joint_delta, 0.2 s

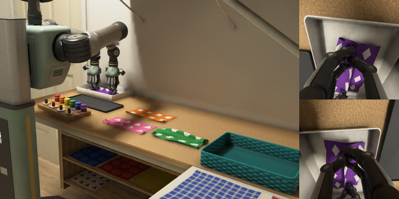R joints 101 -1 -119 61 -70 25 -23, 618 -12 832, -3 0 -100, -100 7 3, 0, tips 0 -8 146, 23 -4 144, 0 8 149, -23 -5 143. L joints 99 16 -118 64 -71 20 -45, 645 159 815, -2 0 -100, 100 -8 -2, 0, tips 0 6 145, 23 4 144, 0 -10 149, -23 3 144. Torso joints 647. Base. Camera -1023 -1267 1373, 82 49 -28, 52 -85 3

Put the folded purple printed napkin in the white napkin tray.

R502498500497498499503500t500515492i500499499m500487495r500500500 L512515509533493489514500t500486492i500500500m500514494r500502499 B500500500
